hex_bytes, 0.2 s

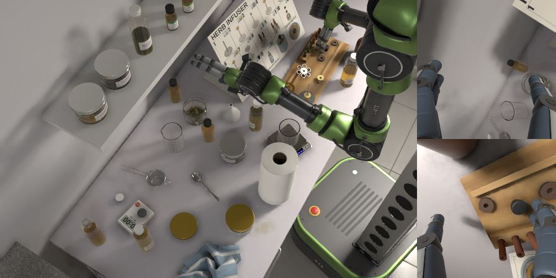R 415 1547 1316, 12 99 0, -75 9 -65, 126, tips 0 -76 146, 12 74 146, -12 74 146. L -53 1283 970, -73 36 58, 50 86 10, 126, tips 0 75 145, 12 -74 147, -12 -74 147. Base. Camera 1588, -4 87 49, 100 5 0

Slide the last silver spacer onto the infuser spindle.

81880F7FF800800800004800800800800800800800800800800800800800800800000800800800800800800800800800800800800
